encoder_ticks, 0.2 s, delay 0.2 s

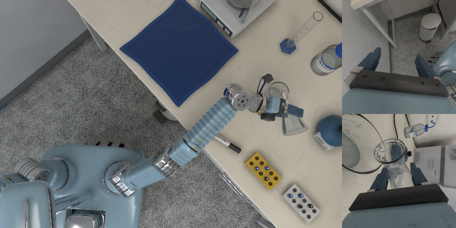R joints 44 12 11 49 -76 68 150, 325 -790 1006, -13 -91 -38, -6 -38 92, 60. L joints -25 -30 -10 102 -4 69 120, 352 255 955, 60 -43 -67, -78 -48 -40, 94. Torso joints 245. Camera 132 -379 2045, 16 0 -99, 5 -100 1
2550,2186,2168,2603,1188,2817,3754,60,1763,1704,1932,3208,2001,2831,3408,94,245

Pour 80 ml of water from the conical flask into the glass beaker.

2571,2181,2175,2589,1261,2808,3776,50,1763,1704,1932,3208,2001,2831,3408,94,245
